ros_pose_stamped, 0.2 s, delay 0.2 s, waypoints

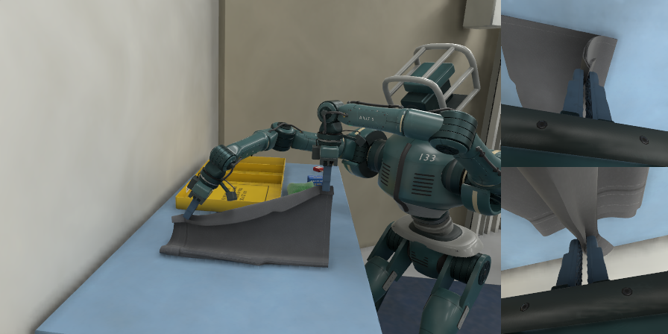R 688 -348 98, 36 -36 -86, 72 70 1, 8. L 401 -68 214, 0 0 -100, 72 70 0, 5. Base. Camera 1212 666 555, -58 -77 -26, -81 59 2
right_pose: {position: {x: 0.6883, y: -0.3480, z: 0.0979}, orientation: {x: 0.376, y: 0.889, z: -0.098, w: 0.242}}
right_gripper: {position: 0.0079}
left_pose: {position: {x: 0.4007, y: -0.0684, z: 0.2138}, orientation: {x: 0.389, y: 0.921, z: 0.002, w: 0.001}}
left_gripper: {position: 0.0054}
base: {forward: 0.0000, left: 0.0000, turn_left: 0.000}

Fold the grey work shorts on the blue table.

right_pose: {position: {x: 0.6887, y: -0.3490, z: 0.0972}, orientation: {x: 0.378, y: 0.886, z: -0.095, w: 0.249}}
right_gripper: {position: 0.0055}
left_pose: {position: {x: 0.4004, y: -0.0684, z: 0.2147}, orientation: {x: 0.389, y: 0.921, z: 0.005, w: 0.004}}
left_gripper: {position: 0.0041}
base: {forward: -0.0006, left: -0.0006, turn_left: 0.000}
